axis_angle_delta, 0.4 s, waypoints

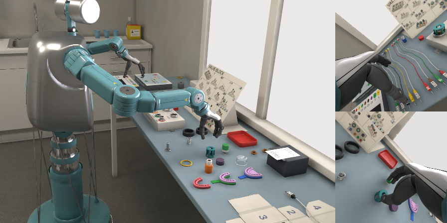R 576 -469 93, 0 0 -100, 100 8 0, 48, tips 15 16 124, 24 78 125, 7 78 126. L 464 311 165, 0 0 -100, -100 0 0, 96, tips 15 12 123, 21 -106 124, 4 -106 125. Base. Camera -110 -1646 716, 36 86 -36, 93 -37 3

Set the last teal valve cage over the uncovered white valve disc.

right position: 0.1 -1.9 -1.4; rotation: -0.96 -0.26 -0.08 0.2; thumb: 0.0 0.0 0.0; index: 0.0 0.0 0.0; middle: 0.0 0.0 0.0
base: 0.0 0.0 0.0
